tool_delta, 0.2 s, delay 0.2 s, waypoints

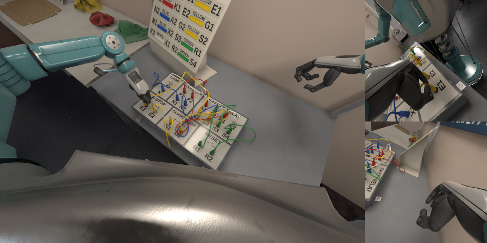R 437 345 320, -16 98 -6, -37 0 93, 9, tips 18 30 107, 18 64 108, 6 43 74. L -165 443 317, 1 100 -4, -75 4 66, 0, tips 17 -36 106, 19 -53 109, 7 -45 63. Base. Camera 1354, 0 90 44, 100 0 0

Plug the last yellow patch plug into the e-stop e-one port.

R500501501501502501500t500500500i499500500m500500500 L500501518500499500500t502485492i504515490m500500500 B500501500
